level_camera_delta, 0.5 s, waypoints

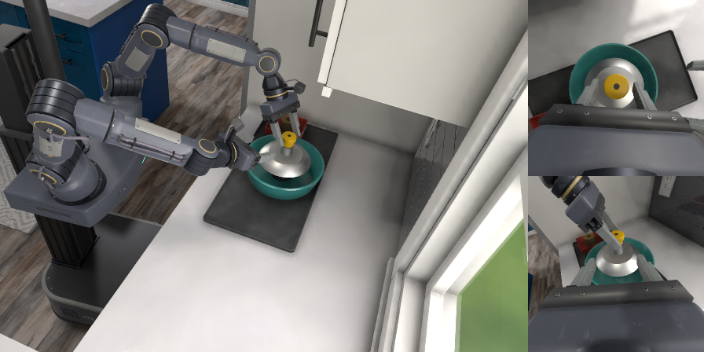R 70 766 870, 66 37 65, 70 0 -71, 75. L 156 794 955, 36 86 -37, -71 0 -70, 62. Base. Camera 955, 7 71 70, 99 -10 0

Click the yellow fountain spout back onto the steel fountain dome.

R499500499500500500500 L468423532501500501518 B500500500
